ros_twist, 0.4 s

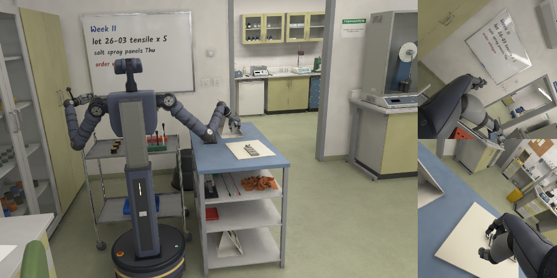R 253 -712 986, 0 1 -100, 4 -100 -1, 21, tips 14 22 125, 15 72 125, 6 44 74, -10 40 66, -22 39 60. L 508 327 1280, 36 -93 8, -93 -35 4, 96, tips 15 12 123, 21 -106 124, 4 -106 125, -13 -107 122, -28 -104 102. Base. Camera -1978 -177 1661, 94 -14 -31, -16 -99 -4

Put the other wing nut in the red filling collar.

right_twist: {linear: {x: -0.118, y: -0.167, z: -0.058}, angular: {x: 0.00, y: 0.00, z: -1.13}}
right_gripper: {position: 0.021}
right_thumb: {thumb_x: 0.000, thumb_y: 0.000, thumb_z: 0.000}
right_index: {index_x: 0.000, index_y: 0.000, index_z: 0.000}
right_middle: {middle_x: 0.000, middle_y: 0.000, middle_z: 0.000}
right_ring: {ring_x: 0.000, ring_y: 0.000, ring_z: 0.000}
right_little: {little_x: 0.000, little_y: 0.000, little_z: 0.000}
left_twist: {linear: {x: 0.000, y: 0.000, z: 0.000}, angular: {x: 0.00, y: 0.00, z: 0.00}}
left_gripper: {position: 0.096}
left_thumb: {thumb_x: 0.000, thumb_y: 0.000, thumb_z: 0.000}
left_index: {index_x: 0.000, index_y: 0.000, index_z: 0.000}
left_middle: {middle_x: 0.000, middle_y: 0.000, middle_z: 0.000}
left_ring: {ring_x: 0.000, ring_y: 0.000, ring_z: 0.000}
left_little: {little_x: 0.000, little_y: 0.000, little_z: 0.000}
cmd_vel: {linear: {x: 0.000, y: 0.000}, angular: {z: 0.000}}
